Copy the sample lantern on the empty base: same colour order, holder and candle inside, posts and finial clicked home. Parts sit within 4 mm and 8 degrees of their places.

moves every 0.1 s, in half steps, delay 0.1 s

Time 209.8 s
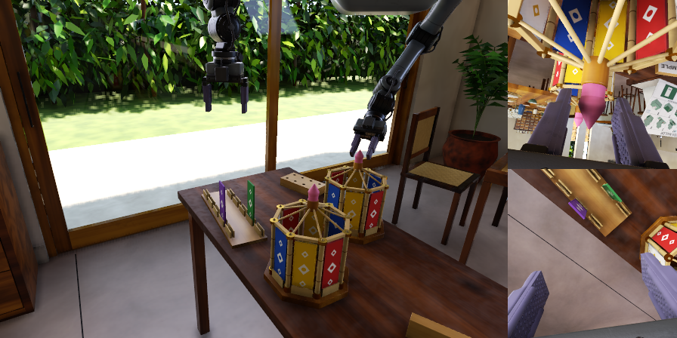C522 R481550477500600500599500483094e458423519 L586586493456562435582497443042e660499579

L532426545500500500540e565448535
L530414543500500500540e589460517
L526412539498500500540e592470501
L519426532498500500532e579480492
L514446522e560490488
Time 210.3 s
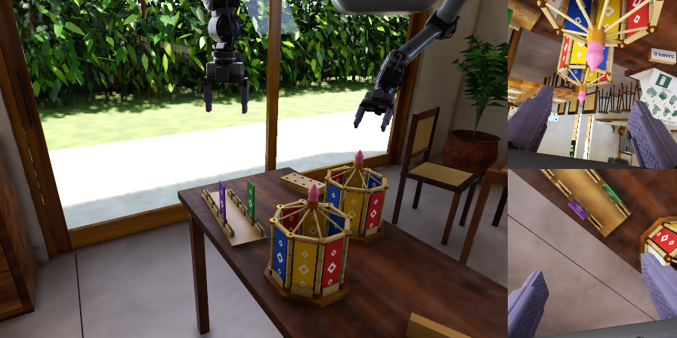C522 R482550477500600500599500483094e458423519 L594565505456562435582497442083e679487586

L507470509e533498489
hold
L498500500
hold
hold
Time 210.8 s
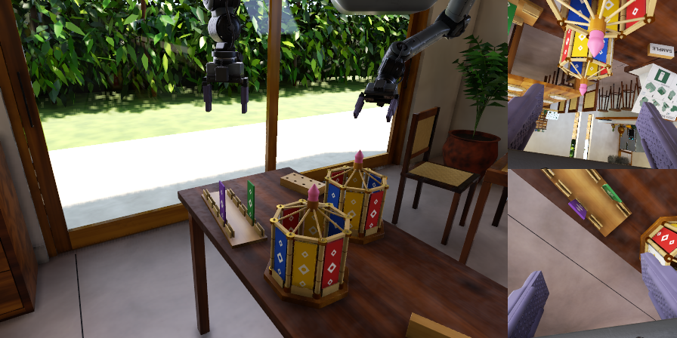C522 R481550477500600500599500483094e458423519 L596560506456562435582497442094e687485584

hold
hold
hold
hold
hold
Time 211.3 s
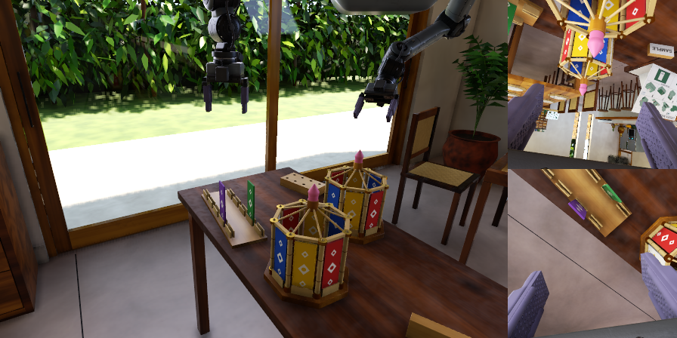C522 R481550477500600500599500483094e458423519 L596560507456562435582497442094e687485584

hold
hold
hold
hold
hold
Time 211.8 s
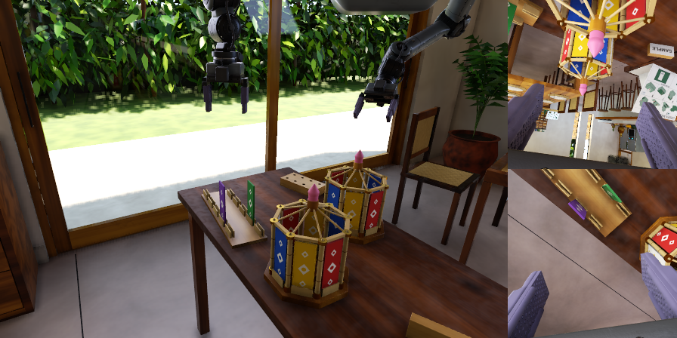C522 R481550477500600500599500483094e458423519 L596560507456562435582497442094e687485584

done
